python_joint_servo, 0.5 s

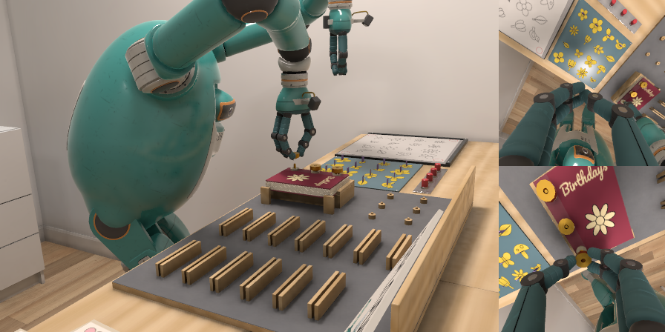R joints -50 135 75 134 103 -71 -138, 326 -205 110, -2 -1 -100, -84 -54 2, 15, tips 0 -16 145, 12 16 147, -12 15 146. L joints 122 35 -60 84 -78 108 -12, 468 -18 276, 0 0 -100, -1 -100 0, 0, tips 0 5 144, 12 -4 147, -12 -4 147. Torso joints 419. Base. Camera 208 -1293 375, 1 97 -26, 100 -2 -5
right.servo_j([-0.870, 2.354, 1.317, 2.333, 1.801, -1.238, -2.401])
right.gripper.move(0.015)
right.move_thumb(0.000, -0.016, 0.145)
right.move_index(0.012, 0.016, 0.147)
right.move_middle(-0.012, 0.015, 0.146)
left.servo_j([2.125, 0.610, -1.044, 1.464, -1.369, 1.893, -0.201])
left.gripper.move(0.000)
left.move_thumb(0.000, 0.005, 0.144)
left.move_index(0.012, -0.004, 0.147)
left.move_middle(-0.012, -0.004, 0.147)
torso.move(0.419)
base.move(0.000, 0.000, 0.000)

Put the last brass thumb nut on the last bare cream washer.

right.servo_j([-0.880, 2.388, 1.293, 2.338, 1.756, -1.224, -2.361])
right.gripper.move(0.000)
right.move_thumb(0.000, -0.008, 0.142)
right.move_index(0.012, 0.009, 0.144)
right.move_middle(-0.012, 0.009, 0.144)
left.servo_j([2.126, 0.609, -1.044, 1.464, -1.369, 1.893, -0.200])
left.move_thumb(0.000, 0.003, 0.144)
left.move_index(0.012, -0.001, 0.145)
left.move_middle(-0.012, -0.001, 0.146)
